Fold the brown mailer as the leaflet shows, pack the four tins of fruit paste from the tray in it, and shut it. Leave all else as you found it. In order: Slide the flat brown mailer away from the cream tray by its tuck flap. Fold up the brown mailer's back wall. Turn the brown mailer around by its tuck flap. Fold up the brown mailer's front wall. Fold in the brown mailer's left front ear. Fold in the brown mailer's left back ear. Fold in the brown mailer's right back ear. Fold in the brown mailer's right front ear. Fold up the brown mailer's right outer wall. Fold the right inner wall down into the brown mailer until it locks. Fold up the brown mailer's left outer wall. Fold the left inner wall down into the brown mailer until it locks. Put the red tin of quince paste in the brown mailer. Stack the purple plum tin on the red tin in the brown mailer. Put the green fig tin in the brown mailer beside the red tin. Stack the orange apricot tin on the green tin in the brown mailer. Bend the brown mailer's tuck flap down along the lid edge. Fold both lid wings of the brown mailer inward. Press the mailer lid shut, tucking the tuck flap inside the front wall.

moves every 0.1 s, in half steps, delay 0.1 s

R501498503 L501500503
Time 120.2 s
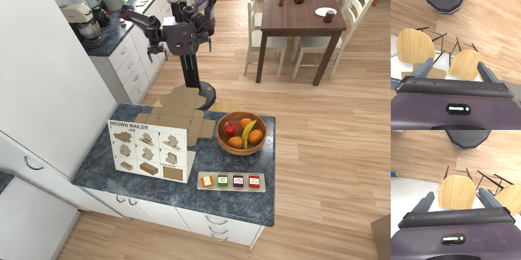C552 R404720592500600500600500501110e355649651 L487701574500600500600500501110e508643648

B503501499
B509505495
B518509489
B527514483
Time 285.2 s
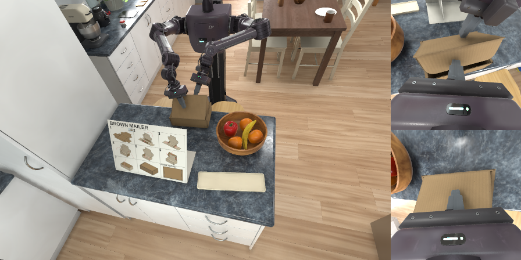C552 R457717459523594476406528519000e426646552 L473716478460565435415500552000e572646524

R502512511506498499500 L499518497
R502512511 L500518500
R499512512504500501500 L501518503
R499516512504500501500 L501518506e492504497
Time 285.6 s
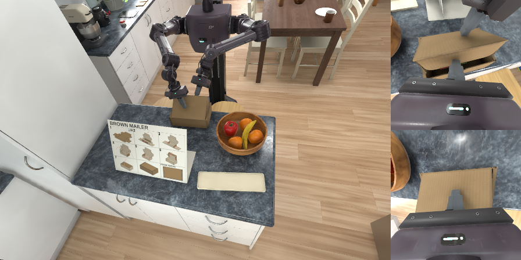C552 R458719461524595479406528519000e427646552 L473720478460565435415500552000e572648523

R502516511504498498500 L502518508
R501516513 L501514510
R501516513503500499500 L501510513
R501514510 L501498520
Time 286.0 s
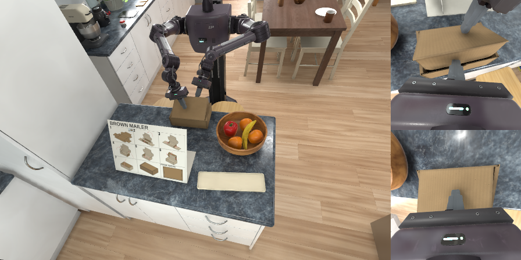C552 R458721461525595480406528519000e426647552 L474724481460565435415500552000e571649523

R501514510 L505486525
R501514510502500501500 L508482527503498502500
R501516510 L512482525507494507500
R501518510 L514480514514488512500
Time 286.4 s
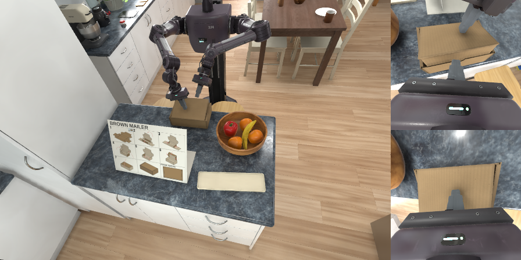C552 R458723462524595481406528519000e426648551 L476721486460565436414496550000e574648524

R500520507 L519482503519482515500
R500520507 L521482497521480519500
R500518507 L521484497523480520500
R500512507 L521482497523480520500
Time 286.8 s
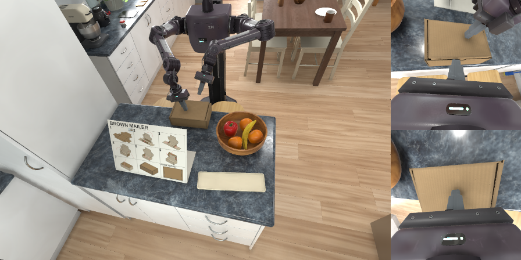C552 R458727463524595481406528519000e425650551 L480718485459570441409477536000e581649525

R500508507 L521482497524480518500
L517486499519484515500
L513488499514488512500
L507494500507494507500
